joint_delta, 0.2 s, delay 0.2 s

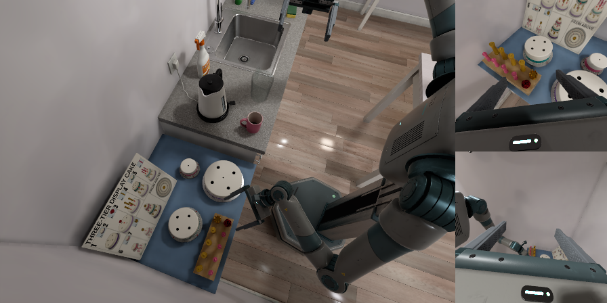R joints 126 41 -128 99 26 59 -105, 549 -43 755, -25 96 -11, 97 25 0, 128. L joints -6 28 -14 124 -16 -92 -105, 488 426 193, 48 51 -71, 79 -60 10, 128. Torso joints 927. Base. Camera 442 592 1196, 20 -37 -91, -86 -51 2

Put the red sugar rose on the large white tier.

L474503519491548506435500 B500500500
